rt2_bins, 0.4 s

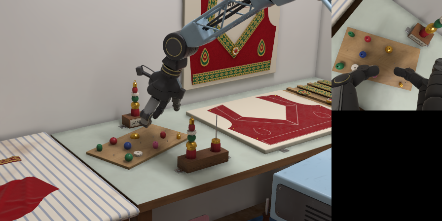R 948 -158 83, 37 11 -92, 40 -91 6, 34, tips 0 -30 158, 30 123 158, 0 27 160, -30 124 157. Camera -307 873 696, 71 -62 -34, -66 -76 0

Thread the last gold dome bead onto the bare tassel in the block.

0 175 142 104 122 139 101 199 128 128 128 128 128 128 128 128 128 128 128 128
